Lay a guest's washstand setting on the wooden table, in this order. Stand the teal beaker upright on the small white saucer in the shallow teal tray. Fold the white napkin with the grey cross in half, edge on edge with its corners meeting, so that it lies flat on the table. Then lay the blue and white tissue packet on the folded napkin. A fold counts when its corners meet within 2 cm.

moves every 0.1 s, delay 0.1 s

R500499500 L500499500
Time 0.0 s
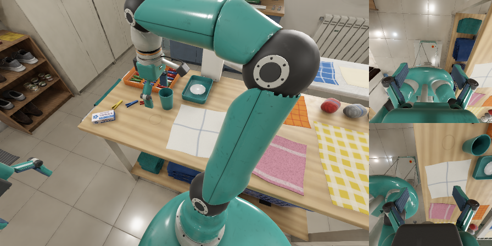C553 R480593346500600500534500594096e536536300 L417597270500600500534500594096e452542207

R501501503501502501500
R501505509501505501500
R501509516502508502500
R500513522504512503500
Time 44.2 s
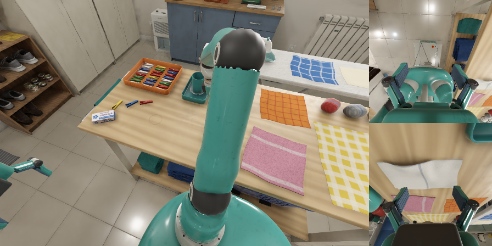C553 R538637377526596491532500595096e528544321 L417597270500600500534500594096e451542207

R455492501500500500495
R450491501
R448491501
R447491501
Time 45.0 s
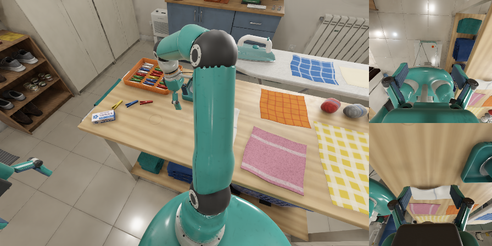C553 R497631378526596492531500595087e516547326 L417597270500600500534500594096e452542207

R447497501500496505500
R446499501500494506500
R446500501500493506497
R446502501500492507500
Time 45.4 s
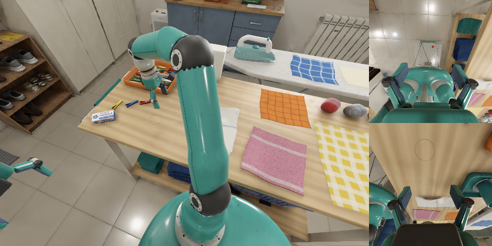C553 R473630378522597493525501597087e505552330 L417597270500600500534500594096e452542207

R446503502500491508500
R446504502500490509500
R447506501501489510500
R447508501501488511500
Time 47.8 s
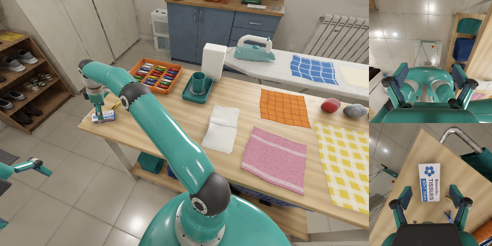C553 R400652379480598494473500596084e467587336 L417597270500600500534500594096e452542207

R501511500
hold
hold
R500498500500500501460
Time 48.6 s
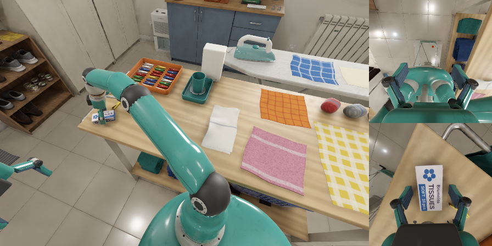C553 R399658378480598495474500596077e467589337 L417597270500600500534500594096e452542207

R501499500500500500460
R500499500500500500460
R500499500500500500490
R500499500500500500490
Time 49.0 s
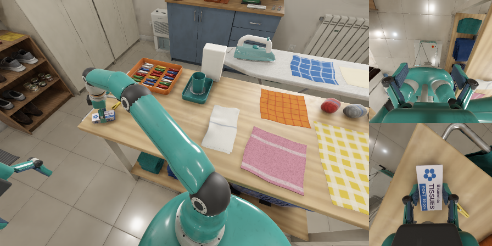C553 R400658378480598495474500596050e467589337 L417597270500600500534500594096e452542207

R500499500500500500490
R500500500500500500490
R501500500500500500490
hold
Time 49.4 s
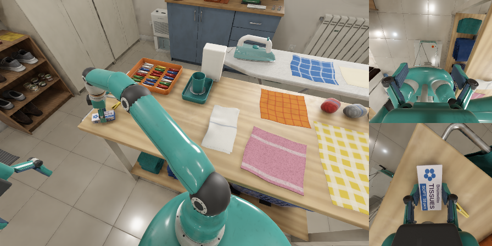C553 R399658378480598495474500596047e466589337 L417597270500600500534500594096e452542207

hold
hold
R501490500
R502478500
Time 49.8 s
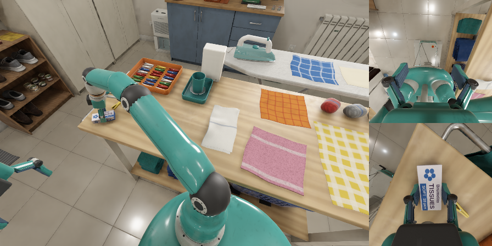C553 R400658378480598495474500596047e467589337 L417597270500600500534500594096e452542207

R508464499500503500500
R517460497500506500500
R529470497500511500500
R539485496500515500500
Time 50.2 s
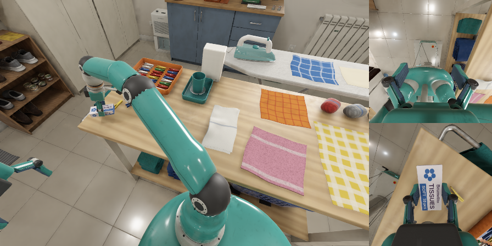C553 R404644378479598496480499598049e471580336 L417597270500600500534500594096e452542207

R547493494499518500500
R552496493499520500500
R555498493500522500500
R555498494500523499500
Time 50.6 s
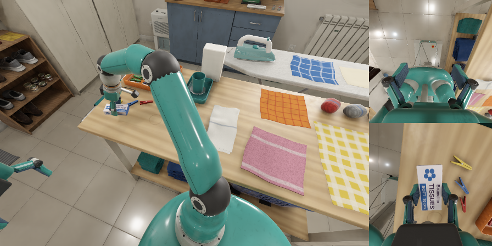C553 R425642376479598502509500600049e488561333 L417597270500600500534500594096e452542207

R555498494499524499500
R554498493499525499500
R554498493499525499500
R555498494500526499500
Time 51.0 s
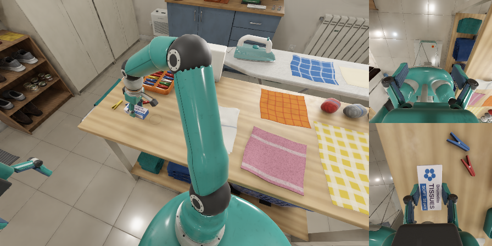C553 R449641373481598509544500590047e505550327 L417597270500600500534500594096e452542207

R555498494500526499500
R554498493499526499500
R554498494499526499500
R554498494500527500500
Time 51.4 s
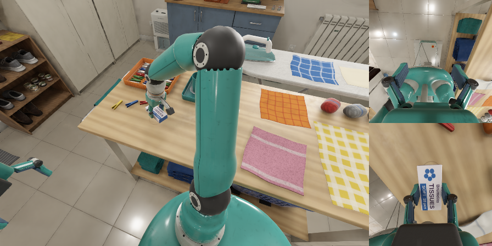C553 R473641371486598515576500565047e518543319 L417597270500600500534500594096e452542208

R555498494500526499500
R555498494500526499500
R555498494500526499500
R554498494500525499500
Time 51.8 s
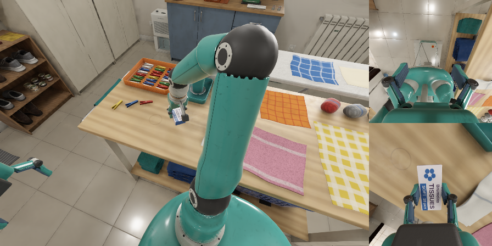C553 R496641368493598520595501531047e527538310 L417597270500600500534500594096e452542208

R554498494499524499500
R555498495499524499500
R555498494500523499500
R555498494500522499500
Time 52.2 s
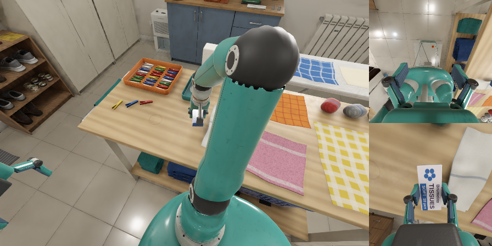C553 R520640366500598520600501494047e530536302 L417597270500600500534500594096e452542207

R552504495499520499500
R546512496499517499500
R531522497500511499500
R514530499
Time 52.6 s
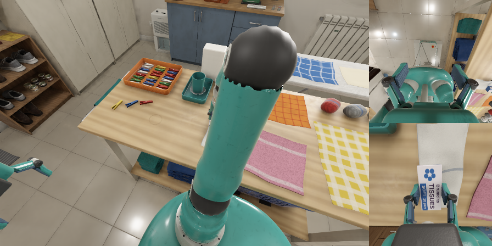C553 R541644364506598519594501467047e529535301 L417597270500600500534500594096e452542207

R504528500
R500519500
R500512500
R500510500500500500500
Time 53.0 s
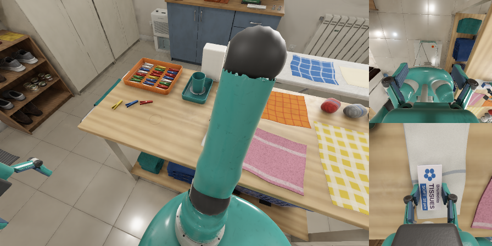C553 R542655363507598519594500466047e531539310 L417597270500600500534500594096e452542207

R500507500
hold
hold
hold
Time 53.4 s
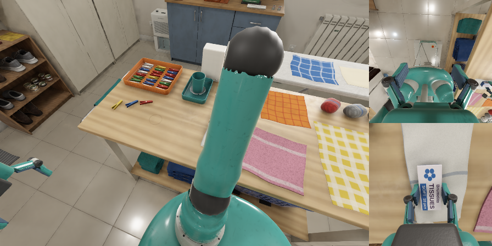C553 R542657363507598519594500465047e531540313 L417597270500600500534500594096e452542207

hold
hold
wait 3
R501498500500500500524
R501497500
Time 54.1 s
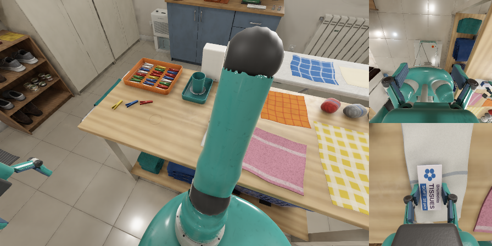C553 R542657363507598519594500465047e531540313 L417597270500600500534500594096e452542207

R500493500500500500528
R500485500
R500473500500500500519
R500460500
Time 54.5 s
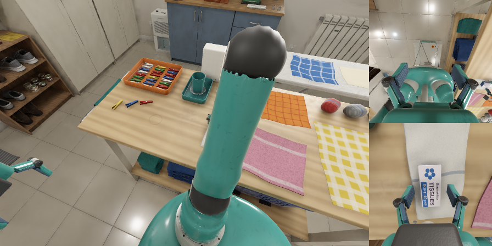C553 R542653363507598519594500465077e531539310 L417597270500600500534500594096e452542207

R500452500500500500512
R501450500
R501455500499500500508
R500466500
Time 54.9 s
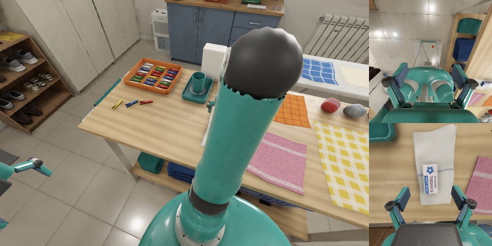C553 R542633363507598520594500465093e527534296 L417597270500600500534500594096e452542208

R500478500
R500490500
hold
hold
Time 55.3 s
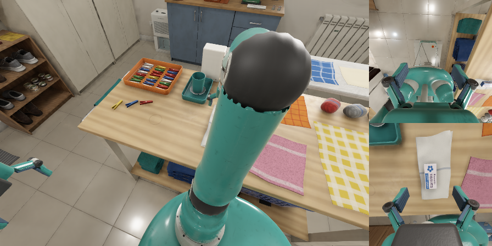C553 R542625363507598519594500466096e526533291 L417597270500600500534500594096e452542208

hold
R501499500
hold
hold
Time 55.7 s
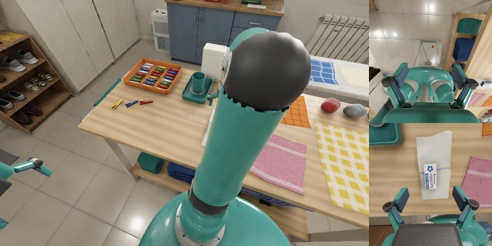C553 R542625363507598519594500465096e526533291 L417597270500600500534500594096e452542207

hold
hold
hold
hold
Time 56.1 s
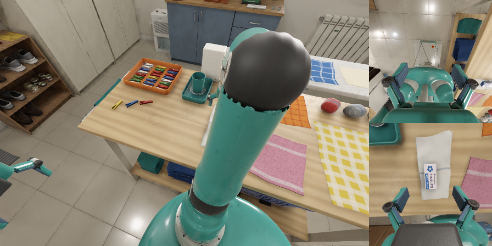C553 R542625363507598519594500465096e526533291 L417597270500600500534500594096e452542207

done
